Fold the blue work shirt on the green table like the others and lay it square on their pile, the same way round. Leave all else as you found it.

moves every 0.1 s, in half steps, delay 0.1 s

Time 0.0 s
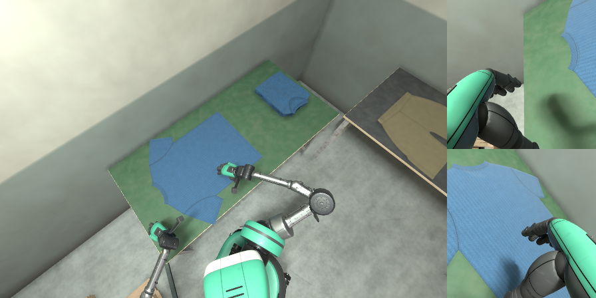C566 R492789337501600499413501549096t515488623i521606624m504606625r487607622l472604602e588723291 L410789270501600501587500451096t515512623i521394624m504394625r487393622l472396602e405760178

hold
B499499499
B496496497
B491491493
B486487489
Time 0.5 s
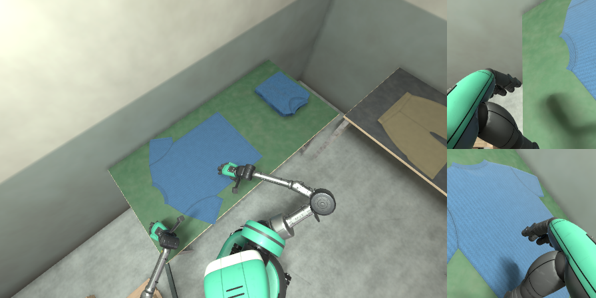C566 R495788338501600499414501550096t515488623i521606624m504606625r487607622l472604602e592723291 L413790272501600501586500450096t515512623i521394624m504394625r487393622l472396602e408760180

B482483486
B478479483
B474476481
B471473478
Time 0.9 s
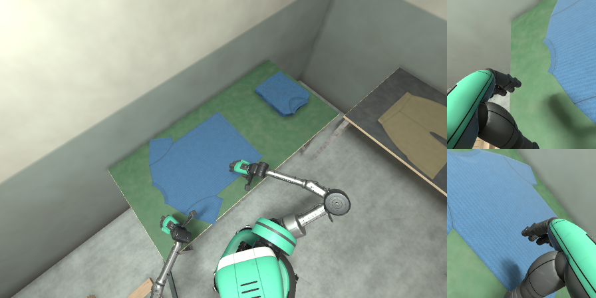C566 R515789342501600499416501555096t515488623i521606624m504606625r487607622l472604602e608723290 L429789280501600501584500446096t515512623i521394624m504394625r487393622l472396602e419760188

B468470475
B465468474
B463467473
L502498498 B462466471
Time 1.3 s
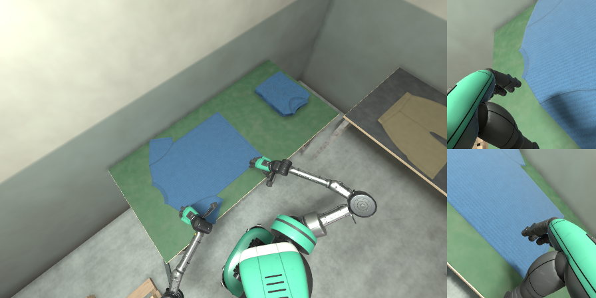C566 R545789346500600499421501561096t515488623i521606624m504606625r487607622l472604602e634723287 L455789291501600501579500439096t515512623i521394624m504394625r487393622l472396602e438760200

R500498498 B462465470
B461464471
B462465471
B463466471
